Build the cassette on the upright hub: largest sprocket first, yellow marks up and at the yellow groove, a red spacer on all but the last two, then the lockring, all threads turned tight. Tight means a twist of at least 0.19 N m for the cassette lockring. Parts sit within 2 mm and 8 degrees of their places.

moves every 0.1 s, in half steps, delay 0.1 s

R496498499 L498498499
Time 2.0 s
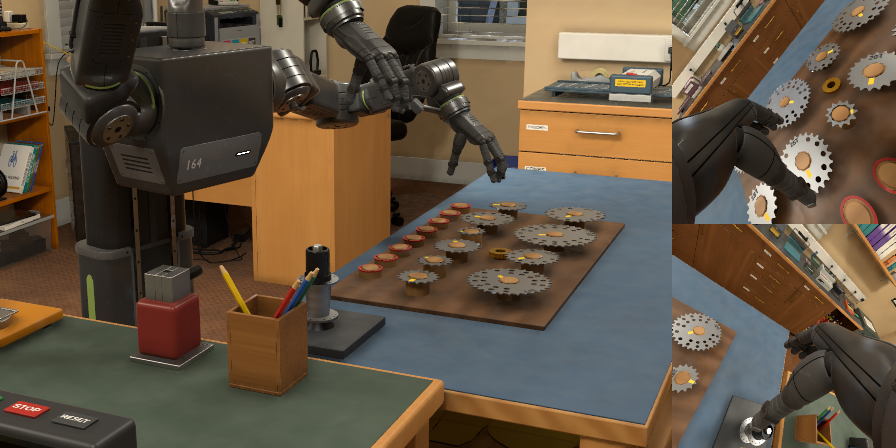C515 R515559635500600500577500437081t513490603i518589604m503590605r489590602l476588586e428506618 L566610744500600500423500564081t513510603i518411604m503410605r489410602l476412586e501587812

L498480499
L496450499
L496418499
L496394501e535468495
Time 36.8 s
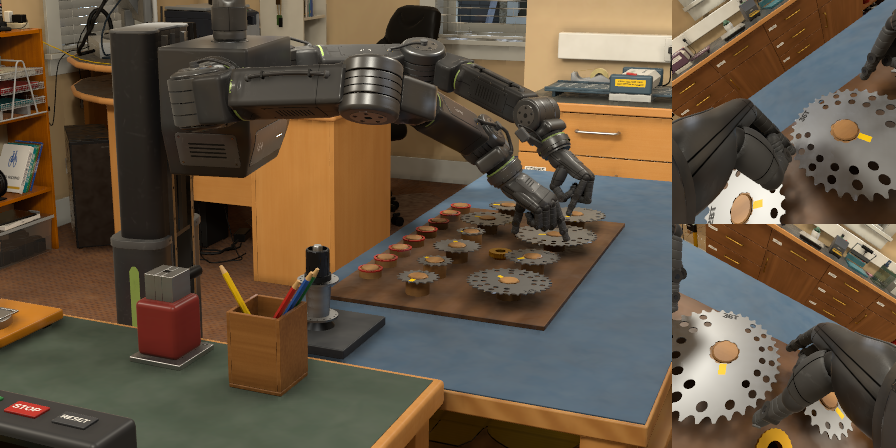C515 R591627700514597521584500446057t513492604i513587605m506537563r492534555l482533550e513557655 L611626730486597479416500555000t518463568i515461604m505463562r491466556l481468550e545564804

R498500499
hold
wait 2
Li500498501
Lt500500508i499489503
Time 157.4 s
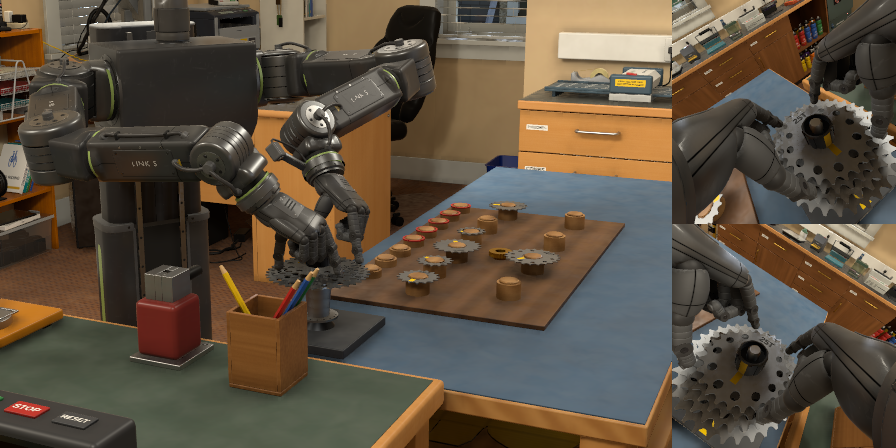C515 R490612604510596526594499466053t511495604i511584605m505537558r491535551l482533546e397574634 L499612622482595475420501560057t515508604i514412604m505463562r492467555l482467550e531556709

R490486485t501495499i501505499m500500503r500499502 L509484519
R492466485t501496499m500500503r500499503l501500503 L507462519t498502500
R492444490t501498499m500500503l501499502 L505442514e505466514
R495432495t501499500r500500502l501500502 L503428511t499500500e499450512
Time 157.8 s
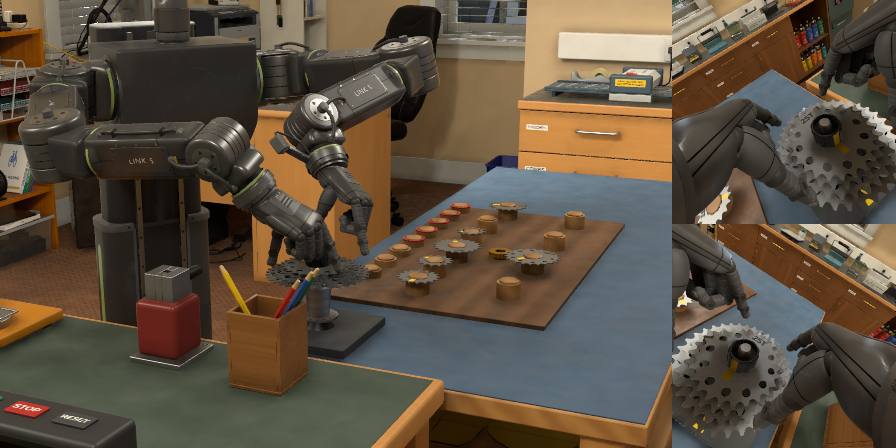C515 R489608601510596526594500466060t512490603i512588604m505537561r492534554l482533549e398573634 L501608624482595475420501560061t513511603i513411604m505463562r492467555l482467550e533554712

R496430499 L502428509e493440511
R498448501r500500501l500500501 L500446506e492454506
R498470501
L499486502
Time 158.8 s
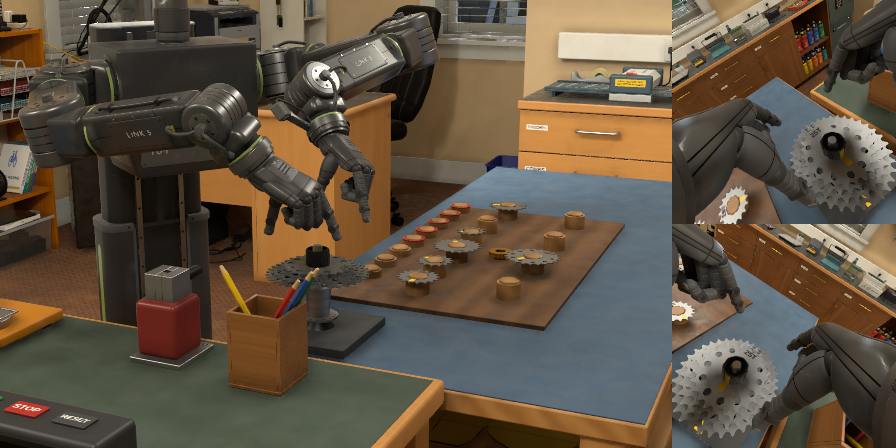C515 R489599600510596526594500466061t512489603i512589604m505537562r492534555l482533550e399568633 L501598625482595475420501560061t513511603i513411604m505463562r492467555l482467550e532545714

Li505500500m499476537
Li506500500m500456537
Lm501455523
Lm501467507
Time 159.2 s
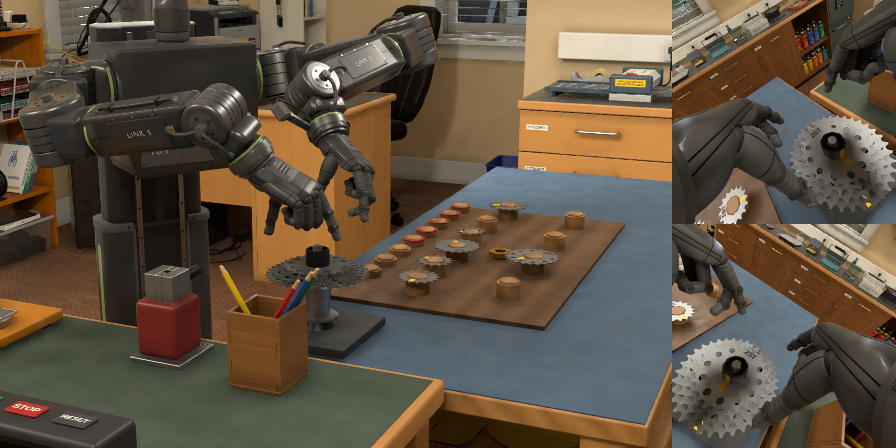C515 R489599600510596526594500466061t512489603i512589604m505537562r492534555l482533550e399568633 L501598625482595475420501560075t513511603i519411604m504434603r492467555l482467550e532545714

Lm501484500
hold
R497498503 L500500506500502500500t500498501i500506501m500504500
R489494503 L509506529502508499500t500492501i500513501m500511500
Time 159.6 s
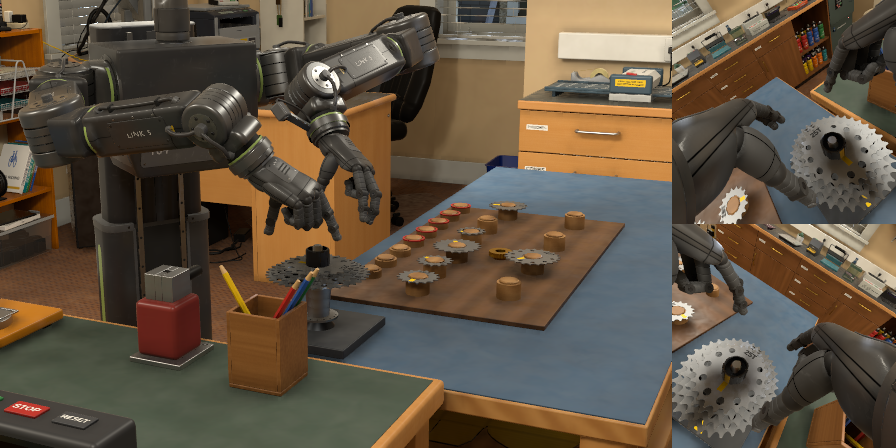C515 R489599600510596526594500466061t512489603i512589604m505537562r492534555l482533550e399568633 L501598625482595475420501560081t513510603i520411604m505411605r492467555l482467550e532545714

R479488502500504500500 L519514559505516497500t500489501i500516501m500513500
R468484504500506500500 L532522589507524496500t500488501i500507500m500512500
R462480504500508500500 L538528610508530494500i500505500m500505500e562512598
R456478502500508500500 L542532621508536492500m500504500e561512612
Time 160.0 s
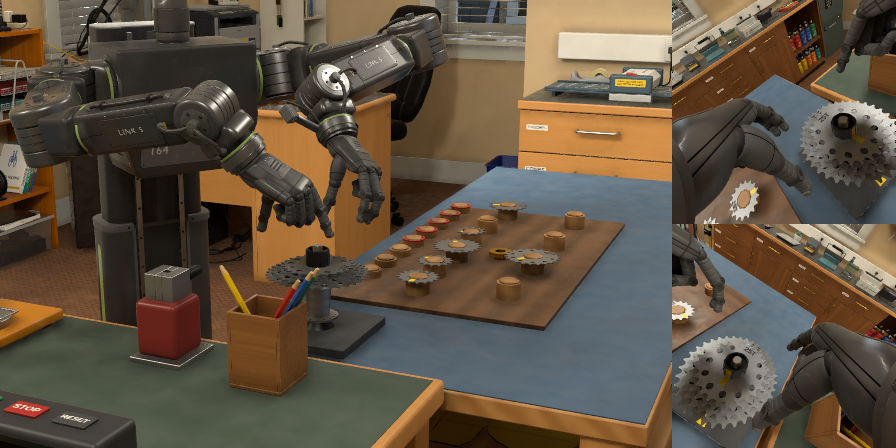C515 R485597600510596526593500464061t512489603i512589604m505537562r492534555l482533550e395568633 L505601634482596479426501567060t513498606i520426605m505425605r492467555l482467550e537546720

R450476501502510501500 L544534628508538492500t500497498m500502500e556514623
R444474501502512501500 L543536630508538492500t500502500i500503500m500504500
R440472500502512501500e443486497 L543536632508538492500t500496500i500505500m500505499r500499498l500500499
R437472502500512500500e440486498 L543536632509538490500t500498500i499500500m500501500r500499500l500500501
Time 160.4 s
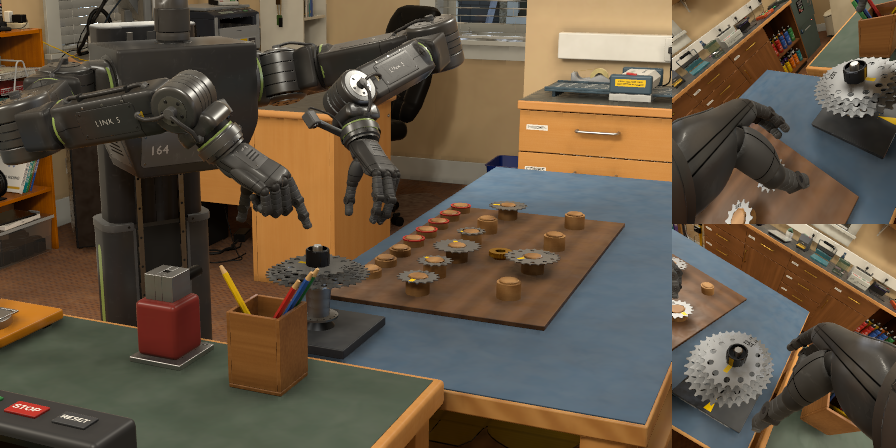C515 R478593600512596526591500459061t512489603i512589604m505537562r492534555l482533550e387567632 L512606654483597486441501580055t513496605i520429605m505429605r492467555l482467550e546548739

R435470501500512500500e440486500 L543536632509538490500t500494500i500501500m500501500l501500500
R435472501502512501500 L543536632509538490500t500502499i500497500m500497500r500500501l500500501
R435472501502512501500 L543536632507538489500t500500499m500498500
R435472501502512501500 L543536632507538489500
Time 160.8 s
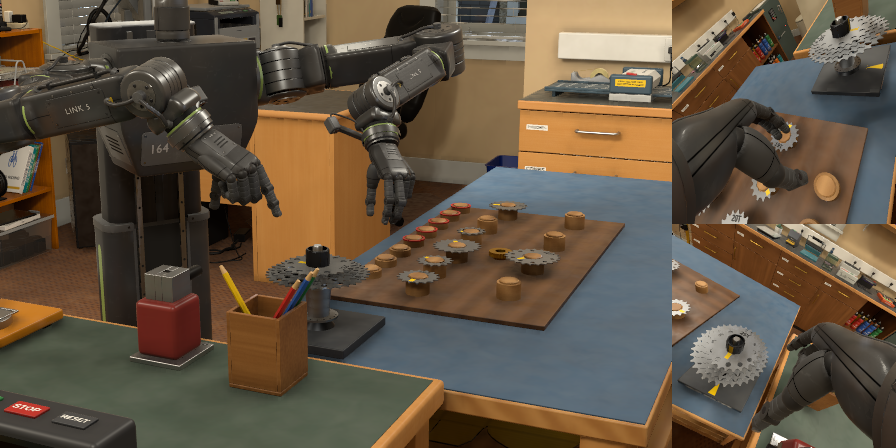C515 R467589600514596525588500452061t512489603i512589604m505537562r492534555l482533550e375564632 L520613677487599494461501592052t513494604i520429605m505429605r492466555l482467550e551556769

R437472502502512501500 L543536632505538489500
R442472501502512501500 L543536632505538489500
R444474501500512500500 L543536632503536488500e429578653
R448476500500510500500e458488511 L541536629503536488500
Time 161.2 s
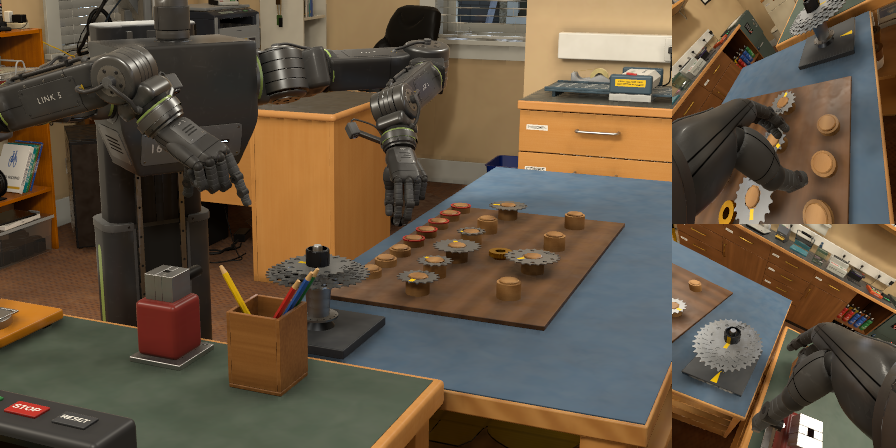C515 R458585600515596525585500447061t512489603i512589604m505537562r492534555l482533550e368563633 L527618695491600498478500597052t513493604i520428605m505428605r492466555l482467550e547563789

R452478499500510500500 L540536627503536488500
R456480501502508501500 L537534616503534490500
R460482502502508501500 L532534602502530492500e419540586
R465484501 L526536578502522494500
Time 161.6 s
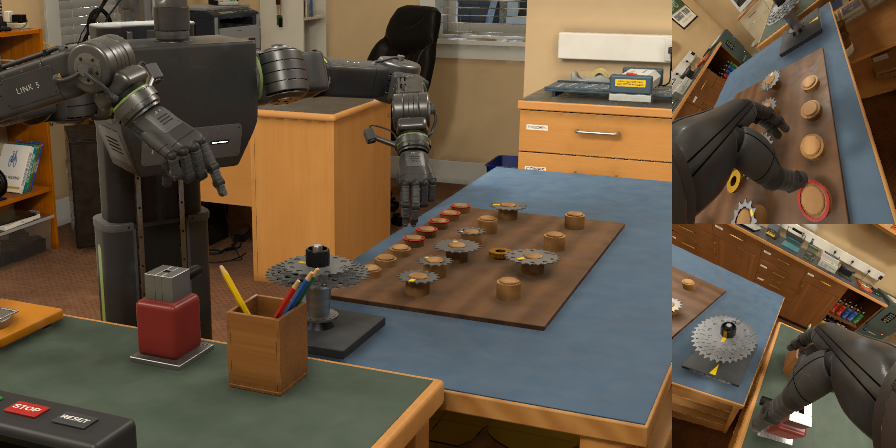C515 R450581600517596524581500442061t512489603i512589604m505537562r492534555l482533550e360561636 L534624716498600500498500600052t513493604i520428605m505428605r492466555l482467550e530575814

R471488500500506500500 L516536554502516494500
R481492501 L510528532
hold
hold
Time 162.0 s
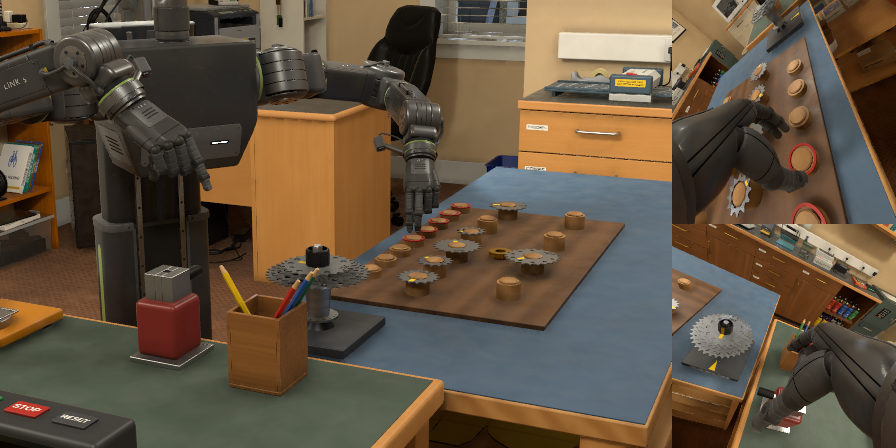C515 R447580600517596523580500440061t512489603i512589604m505537562r492534555l482533550e357561636 L537629723500600500505500600052t513493604i520428605m505428605r492466555l482467550e525578818

R496498501
hold
R498498501
L498502501
L498514501
L499526502
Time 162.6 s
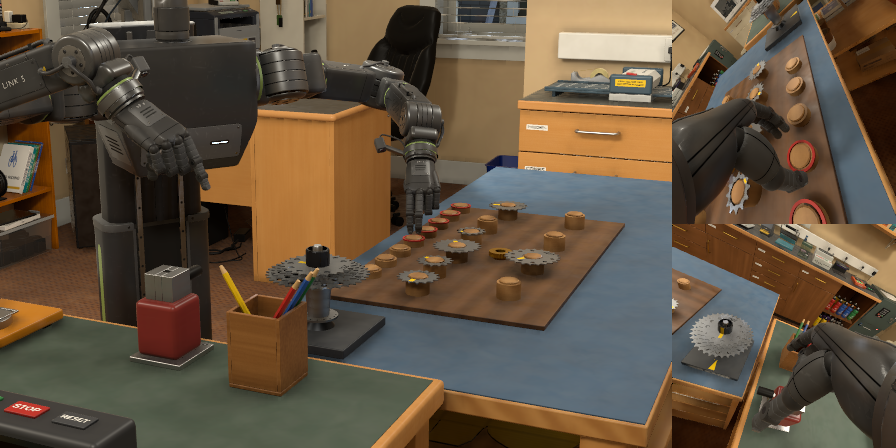C515 R447580600517596523580500440061t512489603i512589604m505537562r492534555l482533550e357561637 L537629723500600500505500600052t513493604i520428605m505428605r492466555l482467550e524578818

L499532502
L499530502
L498520501
hold
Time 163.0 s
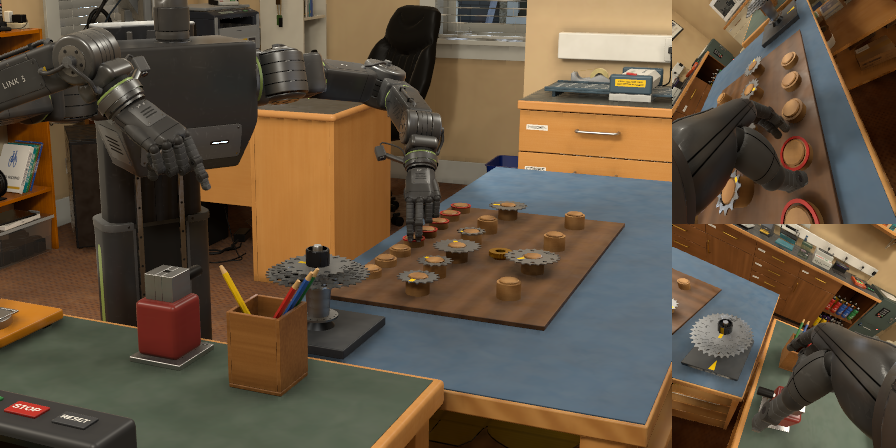C515 R447580600517596523580500440061t512489603i512589604m505537562r492534555l482533550e357561637 L537633723500600501505499600052t513493604i520428605m505428605r492466555l482467550e525577818

L498502499498500499500
hold
hold
hold
